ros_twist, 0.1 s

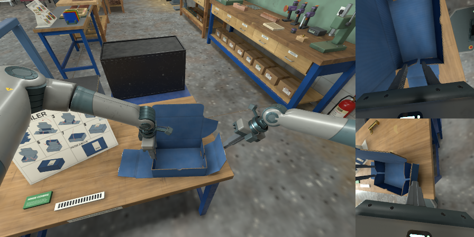R 578 -223 132, 10 49 -86, 0 -87 -49, 0. L 574 115 88, 10 0 -99, -99 1 -10, 49. Base. Head 0 46. Camera 135 -3 769, 69 0 -72, 0 -100 0

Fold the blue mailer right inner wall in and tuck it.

right_twist: {linear: {x: 0.028, y: 0.144, z: 0.014}, angular: {x: -0.18, y: -0.21, z: -0.11}}
right_gripper: {position: 0.022}
left_twist: {linear: {x: 0.000, y: 0.000, z: 0.000}, angular: {x: 0.00, y: 0.00, z: 0.00}}
left_gripper: {position: 0.050}
cmd_vel: {linear: {x: 0.000, y: 0.000}, angular: {z: 0.00}}
head: {pan: 0.00, tilt: 0.00}
